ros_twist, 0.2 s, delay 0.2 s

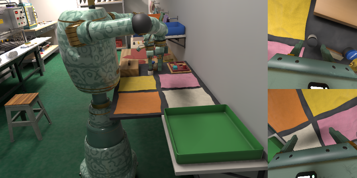R 411 19 170, 0 0 -100, 0 100 0, 110. L 311 309 72, -1 0 -100, -20 98 0, 61. Base. Camera 503 -1197 583, -19 89 -42, 98 18 -7

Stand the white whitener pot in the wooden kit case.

right_twist: {linear: {x: 0.000, y: 0.000, z: 0.000}, angular: {x: 0.00, y: 0.00, z: 0.00}}
right_gripper: {position: 0.110}
left_twist: {linear: {x: 0.007, y: -0.005, z: -0.077}, angular: {x: 0.00, y: 0.00, z: 0.00}}
left_gripper: {position: 0.061}
cmd_vel: {linear: {x: 0.000, y: 0.000}, angular: {z: 0.00}}
